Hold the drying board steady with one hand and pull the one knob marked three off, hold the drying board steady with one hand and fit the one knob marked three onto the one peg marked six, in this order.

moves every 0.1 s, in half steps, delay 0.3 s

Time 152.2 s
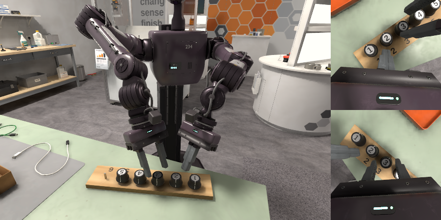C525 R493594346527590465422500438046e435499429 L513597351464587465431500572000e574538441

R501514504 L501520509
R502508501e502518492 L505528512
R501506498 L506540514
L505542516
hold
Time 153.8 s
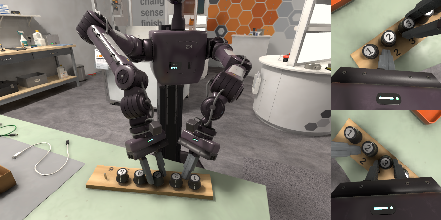C525 R493600347527590465422500438031e435503426 L513603350463584462431502572000e574542441

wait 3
R503500499
R503498499
R503494499
R503492499
R503488499
R503486499
R503484499
R503482499
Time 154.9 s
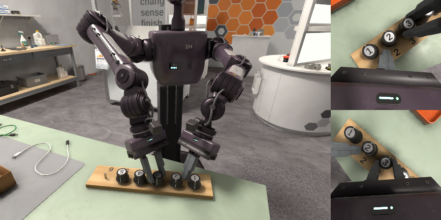C525 R493600347527590466422500438030e436503427 L513603350463585462431502572000e575542441

R503482499
R503482499
hold
hold
hold
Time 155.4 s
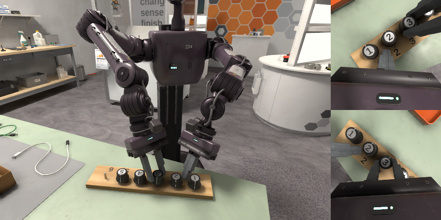C525 R494598347527590466422500438030e436502427 L513603350463585462431502572000e575542441

hold
hold
hold
R499490502 L504540514
R497478501 L504536514
R487472500 L505534512
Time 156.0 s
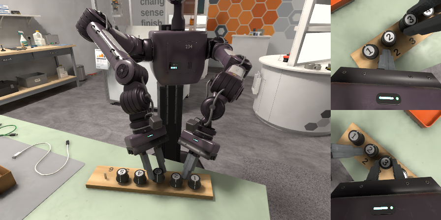C525 R494597346528589465422500438030e435501427 L513603350463585462431502572000e574542441

R472474504 L505530512
R445478508 L503528511
R422484509 L503526509
R406492513
R400498513 L503524509
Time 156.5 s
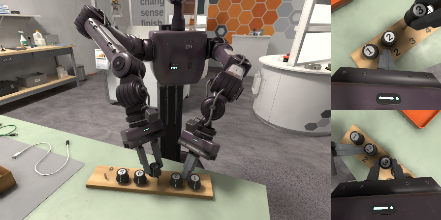C525 R490591347527590465422500438030e433499430 L513603350463585463431501572000e574541441

R404506512e449514530
R415512511
R436518510
R459522504
R480524502
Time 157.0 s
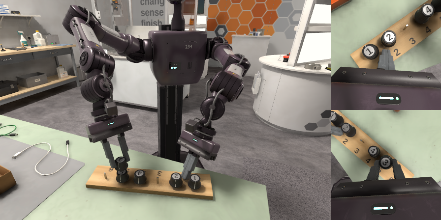C525 R465589350528589465422500438030e417499440 L513603350463586463431501572000e573541441

R493520502
R499510502
hold
hold
hold
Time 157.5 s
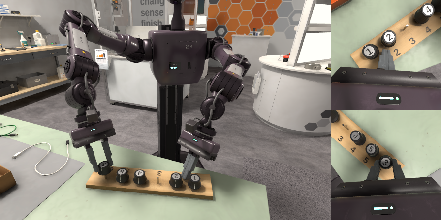C525 R455595351528590465422500438030e413502442 L513603350463586464431501572000e573541441

hold
R503502499
hold
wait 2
R500500500
R501502498
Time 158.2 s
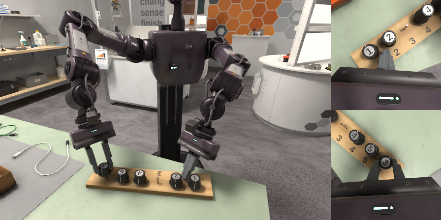C525 R455596351528590465422500438030e413502442 L513603350463586463431501572000e573541441

R503506499
R502508501
R500508500
R502512501
hold
R501510498
